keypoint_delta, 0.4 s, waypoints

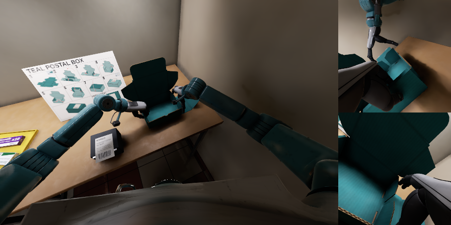R 53 497 441, -1 100 4, -32 -4 95, 96, tips 15 -27 114, 21 121 114, 4 121 116. L -137 521 357, 14 99 9, -87 17 -47, 0, tips 17 -37 122, 16 -56 123, 7 -46 62. Base. Head -6 54. Camera 1415, 0 81 59, 100 0 0

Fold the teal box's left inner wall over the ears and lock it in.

R500506501501500500499500500t500499500i500500500m500500499 L490507496518498506518495505t500496499i501503499m500501500 B500500500
